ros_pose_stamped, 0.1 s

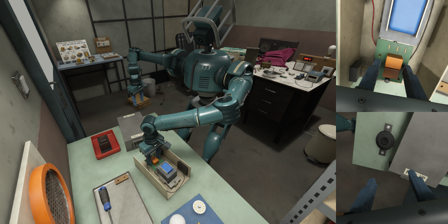R 373 -249 169, 1 1 -100, 96 30 1, 59. L 538 98 61, 0 1 -100, 100 0 0, 42. Base. Camera 812 517 662, -55 -62 -56, -73 68 -3
right_pose: {position: {x: 0.3730, y: -0.2490, z: 0.1694}, orientation: {x: 0.593, y: 0.805, z: 0.006, w: 0.002}}
right_gripper: {position: 0.0593}
left_pose: {position: {x: 0.5382, y: 0.0984, z: 0.0613}, orientation: {x: -0.706, y: -0.709, z: -0.003, w: 0.003}}
left_gripper: {position: 0.0421}
base: {forward: 0.0000, left: 0.0000, turn_left: 0.000}

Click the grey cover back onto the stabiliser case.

right_pose: {position: {x: 0.3791, y: -0.2547, z: 0.1644}, orientation: {x: 0.487, y: 0.873, z: 0.006, w: 0.001}}
right_gripper: {position: 0.0643}
left_pose: {position: {x: 0.5391, y: 0.0979, z: 0.0893}, orientation: {x: -0.706, y: -0.709, z: -0.003, w: 0.003}}
base: {forward: 0.0001, left: 0.0000, turn_left: 0.000}
